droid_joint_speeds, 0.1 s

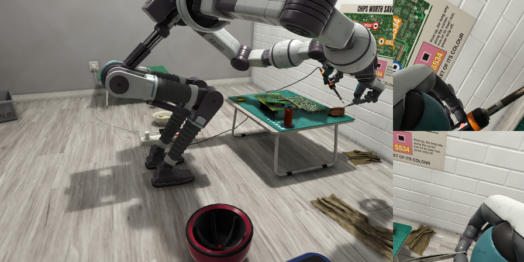R joints 124 82 -104 105 67 -22 50, 768 -452 434, 8 37 -93, 99 -12 3, 0, tips 24 48 133, 28 65 135, 9 56 79. L joints 95 4 -61 86 -8 -93 36, 900 -102 443, 22 45 -86, -97 20 -14, 17, tips 22 -38 154, 32 -76 153, 5 -76 152. Torso joints 58. Base. Camera -276 -1387 843, 28 88 -39, 95 -31 -2

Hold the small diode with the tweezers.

[0.00, 0.00, 0.00, 0.00, 0.00, 0.00, 0.00, 1.00, 0.000, 0.000, 0.000, 0.000, 0.000, 0.000, 0.000, 0.000, 0.000, 0.00, 0.00, 0.00, 0.00, 0.00, 0.00, 0.00, 0.98, 0.000, 0.000, 0.000, 0.000, 0.000, 0.000, 0.000, 0.000, 0.000, 0.000, 0.000, 0.000, 0.00]
